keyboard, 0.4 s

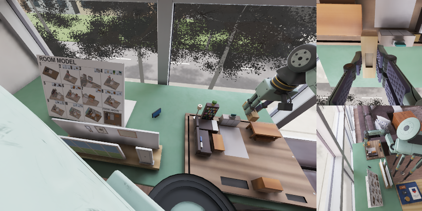R 397 388 326, 2 99 14, -99 0 15, 24. Base. Head 34 48. Camera 513, 0 75 67, 100 0 0

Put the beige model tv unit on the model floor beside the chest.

> x10 B -76 -36 0.3
